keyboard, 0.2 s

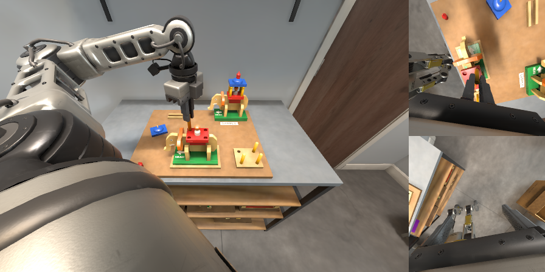R 433 161 -43, 0 100 0, 72 0 -69, 110. L -51 260 351, 0 100 0, 51 0 86, 11. Base. Head 44 45. Camera 1321, 0 71 71, 100 0 0

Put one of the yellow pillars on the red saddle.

L> f5 x11
